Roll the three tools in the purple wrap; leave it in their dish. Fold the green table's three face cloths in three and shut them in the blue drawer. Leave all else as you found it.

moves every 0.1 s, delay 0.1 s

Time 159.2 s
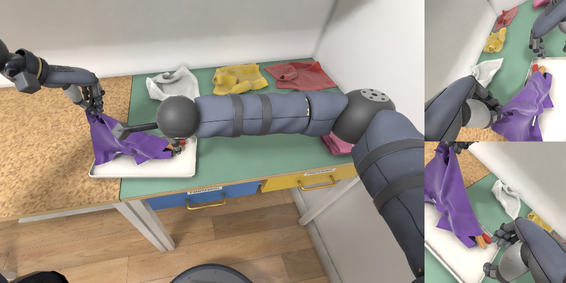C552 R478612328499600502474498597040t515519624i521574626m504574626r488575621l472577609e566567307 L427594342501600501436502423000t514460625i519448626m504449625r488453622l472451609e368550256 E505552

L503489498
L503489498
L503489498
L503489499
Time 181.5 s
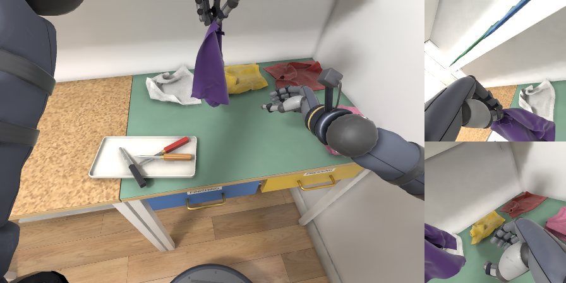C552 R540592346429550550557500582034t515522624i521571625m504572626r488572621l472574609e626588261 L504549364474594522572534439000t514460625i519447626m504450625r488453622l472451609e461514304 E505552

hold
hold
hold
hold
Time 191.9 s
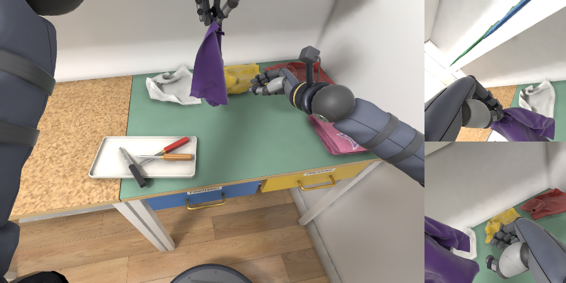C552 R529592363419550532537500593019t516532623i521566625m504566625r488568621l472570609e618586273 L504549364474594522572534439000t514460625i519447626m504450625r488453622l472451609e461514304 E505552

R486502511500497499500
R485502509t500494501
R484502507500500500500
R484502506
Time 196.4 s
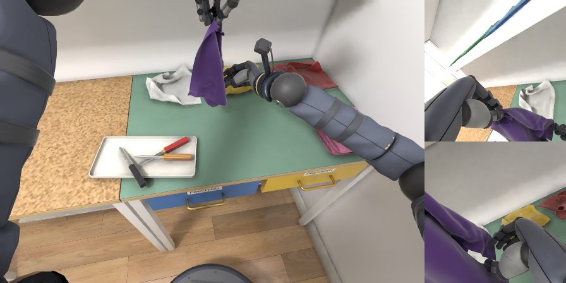C552 R510594373419550530534500594026t515526624i521567626m504568626r488568621l472570609e603588287 L504549364474594522572534439000t514460625i519447626m504450625r488453622l472451609e461514304 E505552

hold
hold
hold
hold
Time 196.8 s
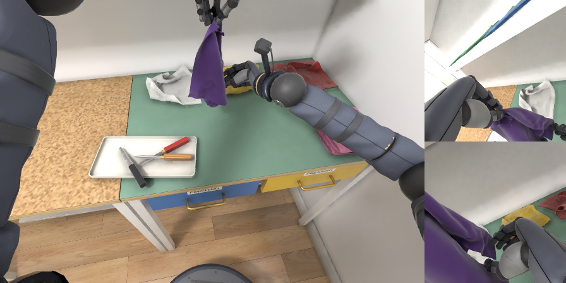C552 R510594373419550530534500594026t515526624i521567626m504568626r488568621l472570609e603588287 L504549364474594522572534439000t514460625i519447626m504450625r488453622l472451609e461514304 E505552

hold
hold
hold
hold
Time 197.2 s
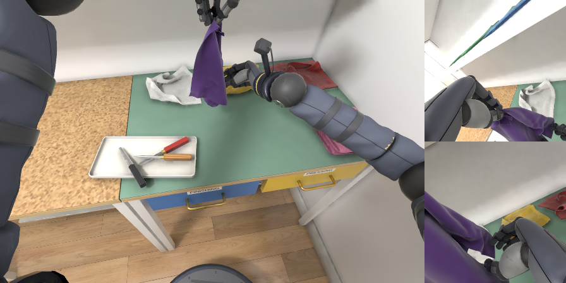C552 R510594373419550530534500594026t515526624i521567626m504568626r488568621l472570609e603588287 L504549364474594522572534439000t514460625i519447626m504450625r488453622l472451609e461514304 E505552

hold
hold
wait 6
R499500501
R497500503
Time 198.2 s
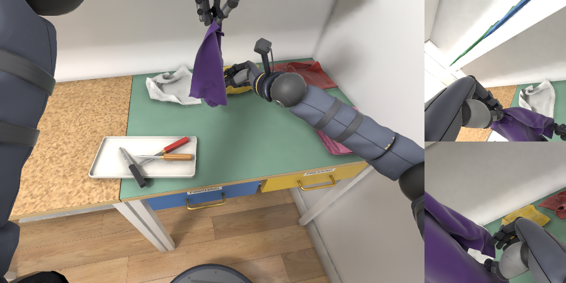C552 R510594373419550530534500594026t515526624i521567626m504568626r488568621l472570609e602588287 L504549364474594522572534439000t514460625i519447626m504450625r488453622l472451609e461514304 E505552

R496500503
R496501502
R498501502
hold
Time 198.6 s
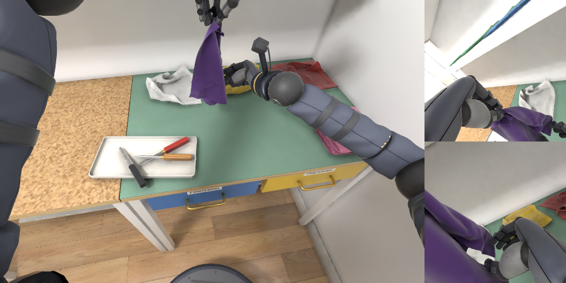C552 R508595374419550530534500594026t515526624i521567626m504568626r488568621l472570609e601589288 L504549364474594522572534439000t514460625i519447626m504450625r488453622l472451609e461514304 E505552

hold
hold
R498500501t500504500i500495500m500496500r500497500l500496500
R497500502t500506500i500494500m500494500r500496500l500495500
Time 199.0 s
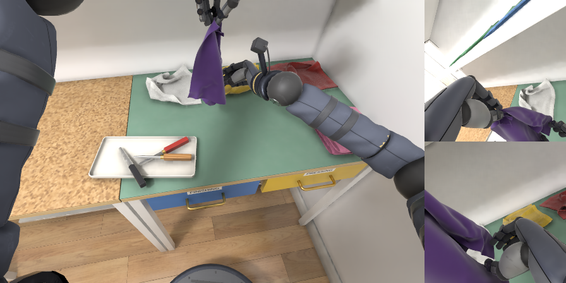C552 R508595374419550530534500594026t515526624i521567626m504568626r488568621l472570609e601589288 L504549364474594522572534439000t514460625i519447626m504450625r488453622l472451609e461514304 E505552

Ri500493500m500494500r500496500l500495500
Rt500505500i500493500m500494500r500496500l501494500
Rt500504500i500493500m500494500r500496500l501494500
Rt500504500i500493500m500494500r500496500l500495500
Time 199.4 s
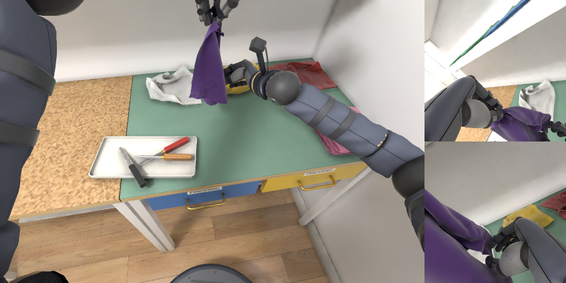C552 R508595375419550530534500594011t515533625i521558626m504560626r488563621l472562609e600588288 L504549364474594522572534439000t514460625i519447626m504450625r488453622l472451609e461514304 E505552

Rt500505500i500493499m500494499r500496500l500495500
Rt500505500i500492499m500494500r500496500l500495500
Rt500505500m500495500r500496500l500495500
Rt500506500i500495499m500495500r500496500l500494500
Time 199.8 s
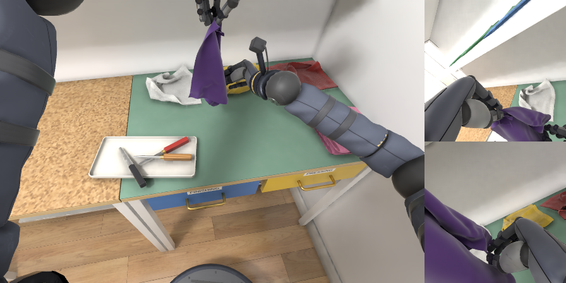C552 R508595375419550530534500594000t515537625i521551626m504552626r488557621l472556609e600588288 L504549364474594522572534439000t514460625i519447626m504450625r488453622l472451609e461514304 E505552

Rt500508500m500495500r500495500l500494500
Rt500509499r500495500
Ri499498499m500499499r500493500
Rt501515495i498492497m501497498
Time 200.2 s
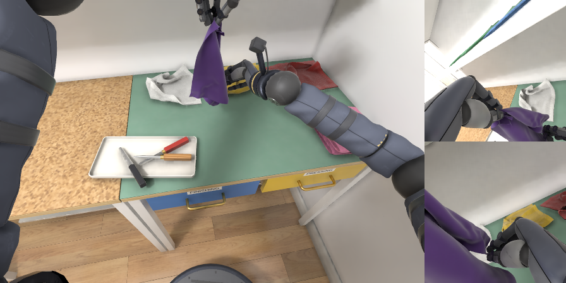C552 R508595375419550530534500594000t514540626i522550626m504548626r488552622l472549609e600589288 L504549364474594522572534439000t514460625i519447626m504450625r488453622l472451609e461514304 E505552

Rt502522492i498488495m501495497
Rt503525490i498485494m501493497
hold
hold
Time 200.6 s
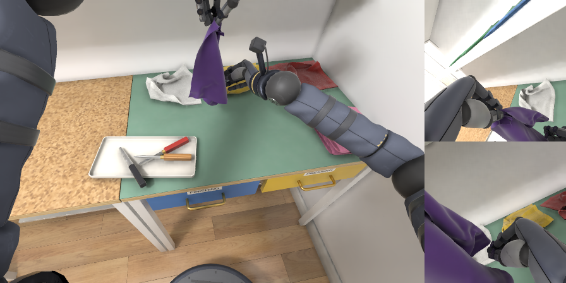C552 R508595375419550530534500594000t513544625i519549625m504548626r488547622l472549609e600589288 L504549364474594522572534439000t514460625i519447626m504450625r488453622l472451609e461514304 E505552

hold
hold
hold
hold
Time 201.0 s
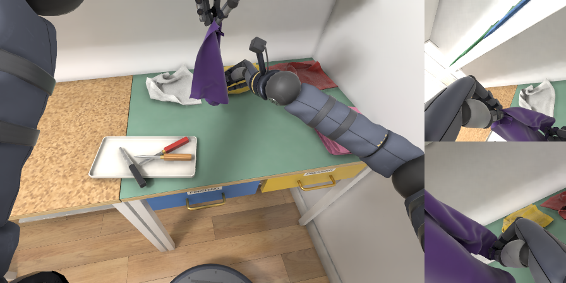C552 R508595375419550530534500594000t512543625i517549625m504548626r488547622l472549609e600589288 L504549364474594522572534439000t514460625i519447626m504450625r488453622l472451609e461514304 E505552

hold
hold
hold
hold
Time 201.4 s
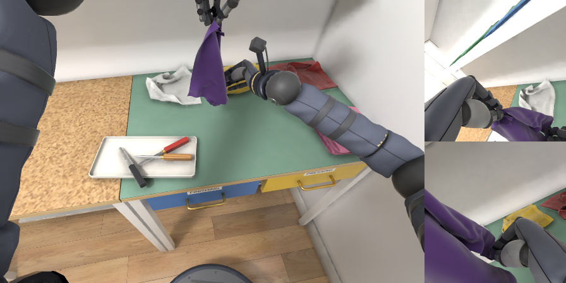C552 R508595375419550530534500594000t512543625i517549625m504548626r488547622l472549609e600589288 L504549364474594522572534439000t514460625i519447626m504450625r488453622l472451609e461514304 E505552

Rt503501499i504501500m500502499r500504500l500504500
Rt505524491i502486495m500492496r499500500l501500500
Rr500499500l500499500
hold
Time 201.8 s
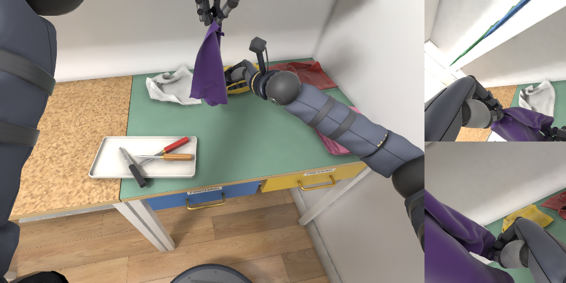C552 R508595375419550530534500594000t512543625i521548625m503548626r487549622l472550610e600589288 L504549364474594522572534439000t514460625i519447626m504450625r488453622l472451609e461514304 E505552

Rm502493496
hold
hold
hold
